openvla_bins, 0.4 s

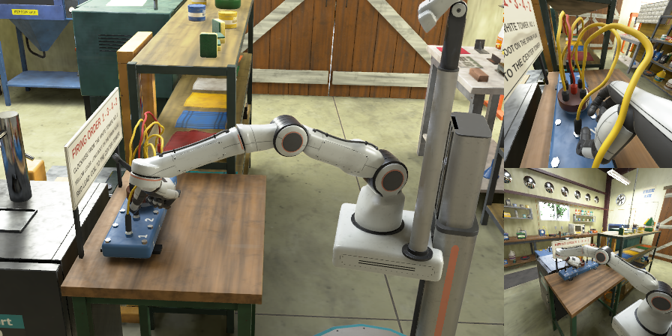R -354 123 1821, -45 66 60, 52 -36 78, 16, tips 24 40 155, 25 93 156, 9 62 103, -14 58 89, -31 57 79. Base. Camera 1007, 2 -90 -43

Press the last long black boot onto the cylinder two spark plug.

188 113 116 128 129 126 30 128 128 128 128 128 128 128 128 129 128 128 130 128 128 131 128 128 128
